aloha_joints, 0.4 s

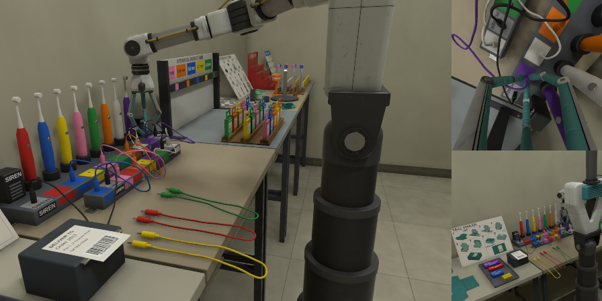R joints 76 45 -90 64 85 -76 20, 669 -432 69, 0 0 -100, 100 -1 0, 8, tips 0 -11 198, 10 5 199, -9 4 198. Torso joints 436. Base. Camera 45 644 391, 28 -91 -31, -96 -29 -1
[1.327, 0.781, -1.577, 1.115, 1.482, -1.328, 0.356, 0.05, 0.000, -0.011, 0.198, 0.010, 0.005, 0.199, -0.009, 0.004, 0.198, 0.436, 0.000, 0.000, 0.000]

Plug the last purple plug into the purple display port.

[1.314, 0.774, -1.576, 1.099, 1.481, -1.317, 0.348, 0.00, 0.000, -0.002, 0.196, -0.005, -0.003, 0.193, 0.005, -0.002, 0.193, 0.436, 0.000, 0.000, 0.000]
